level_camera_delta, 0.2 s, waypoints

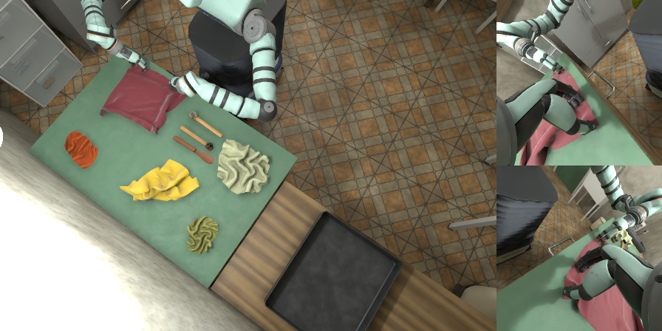R -478 1233 750, 0 100 0, 91 0 -42, 40, tips 13 13 104, 17 65 105, 3 66 105. L -288 1233 634, -1 100 0, 82 1 -57, 40, tips 13 -13 104, 18 -66 105, 3 -65 105. Base. Camera 1245, -1 97 25, 100 1 0

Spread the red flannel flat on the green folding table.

R500501500500500500500t500500500i500500500m500500500 L500502499500500500501t499500500i500500500m500500500
